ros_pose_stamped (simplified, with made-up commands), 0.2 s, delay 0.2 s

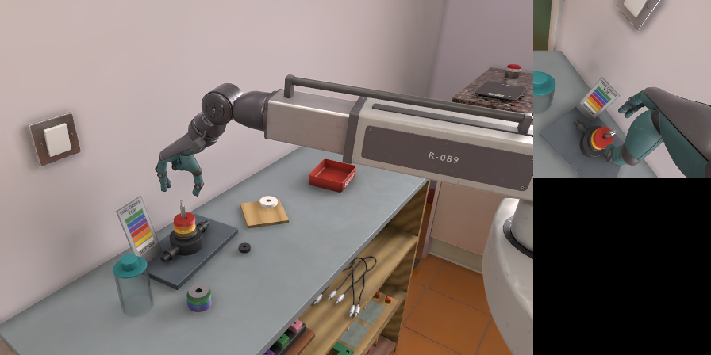R 768 -25 1048, -1 0 -100, 100 -5 0, 60, tips 15 10 122, 23 85 123, 6 85 123, -8 32 78, -18 32 70. Base. Camera 328 713 1535, 27 -83 -48, -95 -31 -1
pose: {position: {x: 0.7680, y: -0.0253, z: 1.0478}, orientation: {x: 0.724, y: 0.690, z: -0.004, w: 0.000}}
gripper: {position: 0.0596}
thumb: {thumb_x: 0.0151, thumb_y: 0.0103, thumb_z: 0.1219}
index: {index_x: 0.0234, index_y: 0.0848, index_z: 0.1231}
middle: {middle_x: 0.0061, middle_y: 0.0851, middle_z: 0.1227}
ring: {ring_x: -0.0084, ring_y: 0.0319, ring_z: 0.0780}
little: {little_x: -0.0181, little_y: 0.0324, little_z: 0.0701}
base: {forward: 0.0000, left: 0.0000, turn_left: 0.000}

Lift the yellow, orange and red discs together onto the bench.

pose: {position: {x: 0.7768, y: -0.0381, z: 1.0340}, orientation: {x: 0.724, y: 0.690, z: -0.003, w: 0.002}}
gripper: {position: 0.0598}
thumb: {thumb_x: 0.0152, thumb_y: 0.0100, thumb_z: 0.1219}
index: {index_x: 0.0235, index_y: 0.0846, index_z: 0.1231}
middle: {middle_x: 0.0060, middle_y: 0.0852, middle_z: 0.1227}
ring: {ring_x: -0.0084, ring_y: 0.0318, ring_z: 0.0775}
little: {little_x: -0.0177, little_y: 0.0327, little_z: 0.0708}
base: {forward: 0.0001, left: 0.0000, turn_left: 0.000}
